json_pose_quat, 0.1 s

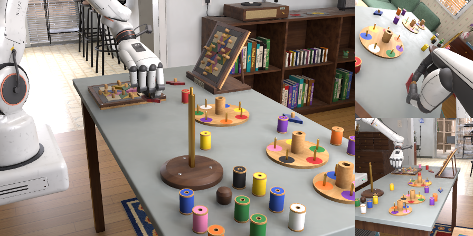R 501 170 817, 2 -6 -100, 22 -97 7, 0, tips 24 51 154, 26 79 157, 9 64 89, -14 60 79, -31 59 72. Base. Camera 75 -1003 1246, 38 85 -37, 91 -41 -1
{"arm": {"position": [0.501, 0.170, 0.817], "rotation": [0.033, 0.993, 0.110, 0.004], "gripper": 0.000, "thumb": [0.024, 0.051, 0.154], "index": [0.026, 0.079, 0.157], "middle": [0.009, 0.064, 0.089], "ring": [-0.014, 0.060, 0.079], "little": [-0.031, 0.059, 0.072]}, "base": [0.000, 0.000, 0.000]}

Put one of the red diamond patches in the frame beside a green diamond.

{"arm": {"position": [0.501, 0.223, 0.815], "rotation": [0.027, 0.993, 0.112, 0.003], "thumb": [0.025, 0.056, 0.152], "index": [0.027, 0.073, 0.155], "ring": [-0.015, 0.061, 0.079]}}
